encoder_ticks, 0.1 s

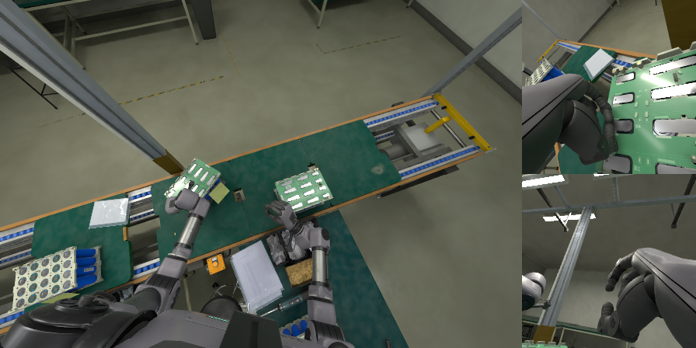R joints -13 -2 86 118 -71 -97, 347 22 1107, 28 93 -24, 38 12 92, 7, tips 16 31 108, 22 62 109, 5 43 74, -11 40 66, -27 38 59. L joints -9 9 83 -28 -83 107, 305 439 948, -1 -1 -100, 19 -98 0, 0, tips 16 -38 108, 21 -52 109, 5 -43 70, -11 -40 63, -27 -38 57. Torso joints 742. Base. Camera 215 11 1829, 36 7 -93, 20 -98 0
1903,2023,3027,3394,1245,940,7,16,31,108,22,62,109,5,43,74,-11,40,66,-27,38,59,1941,2145,2992,1734,1102,3269,0,16,-38,108,21,-52,109,5,-43,70,-11,-40,63,-27,-38,57,742,0,0,2048

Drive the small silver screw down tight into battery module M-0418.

1903,2022,3027,3393,1245,939,7,16,31,109,22,63,109,5,44,73,-11,40,66,-27,37,59,1857,2173,3052,1727,1285,3079,0,17,-45,105,21,-47,106,5,-43,69,-11,-41,61,-27,-38,56,742,0,0,2048
